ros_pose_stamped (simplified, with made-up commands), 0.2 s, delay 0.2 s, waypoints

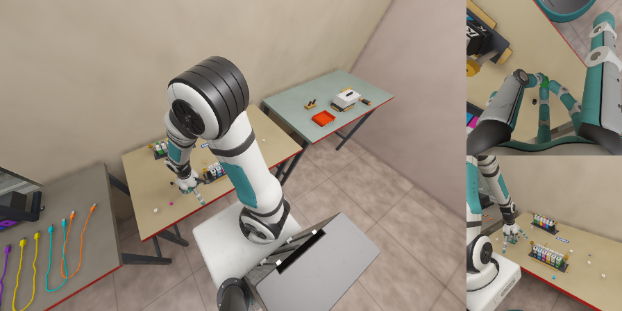R 392 155 112, 0 0 -100, 17 98 0, 10, tips 0 -11 146, 100 -33 140, 8 11 146, -8 11 146, -89 -29 145. Base. Camera 3 149 861, 49 -31 -82, -53 -85 0
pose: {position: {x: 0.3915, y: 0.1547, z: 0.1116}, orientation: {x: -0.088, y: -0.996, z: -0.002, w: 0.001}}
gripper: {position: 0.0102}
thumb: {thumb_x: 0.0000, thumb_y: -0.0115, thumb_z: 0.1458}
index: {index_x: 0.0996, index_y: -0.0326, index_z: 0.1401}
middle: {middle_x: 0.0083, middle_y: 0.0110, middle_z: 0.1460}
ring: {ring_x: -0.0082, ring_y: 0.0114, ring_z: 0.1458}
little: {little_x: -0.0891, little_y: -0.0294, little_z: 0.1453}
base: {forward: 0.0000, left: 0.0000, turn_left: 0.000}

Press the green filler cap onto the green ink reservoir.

pose: {position: {x: 0.4079, y: 0.0475, z: 0.1254}, orientation: {x: 0.009, y: -1.000, z: 0.001, w: -0.002}}
gripper: {position: 0.0000}
thumb: {thumb_x: 0.0000, thumb_y: 0.0041, thumb_z: 0.1357}
index: {index_x: 0.0995, index_y: -0.0325, index_z: 0.1406}
middle: {middle_x: -0.0003, middle_y: -0.0011, middle_z: 0.1378}
ring: {ring_x: 0.0002, ring_y: 0.0001, ring_z: 0.1376}
little: {little_x: -0.0887, little_y: -0.0294, little_z: 0.1455}
base: {forward: -0.0006, left: 0.0002, turn_left: 0.000}
